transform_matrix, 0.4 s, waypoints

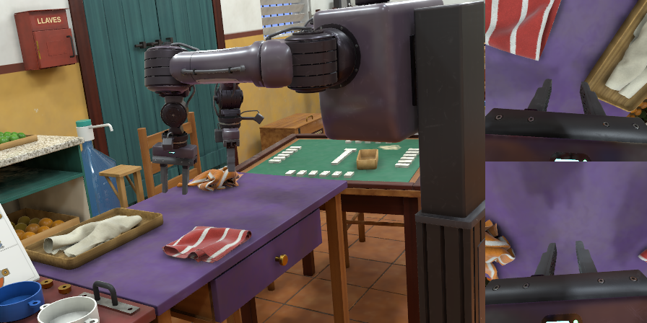R 597 -101 921, 8 4 -100, -70 72 -3, 30. L 592 136 922, 12 7 -99, 87 48 14, 45. Base. Camera -521 1130 1341, 64 -73 -24, -77 -63 -11
right matrix: -0.714 -0.696 0.081 0.597 -0.695 0.718 0.040 -0.101 -0.086 -0.028 -0.996 0.921; gripper: 0.030
left matrix: -0.482 0.868 0.122 0.592 0.876 0.477 0.067 0.136 0.000 0.140 -0.990 0.922; gripper: 0.045
base: 0.000 0.000 0.000

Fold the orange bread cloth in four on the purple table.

right matrix: -0.714 -0.696 0.081 0.597 -0.695 0.718 0.041 -0.102 -0.086 -0.027 -0.996 0.921
left matrix: -0.482 0.868 0.122 0.592 0.876 0.477 0.068 0.136 0.001 0.140 -0.990 0.922
base: 0.066 0.007 -0.104
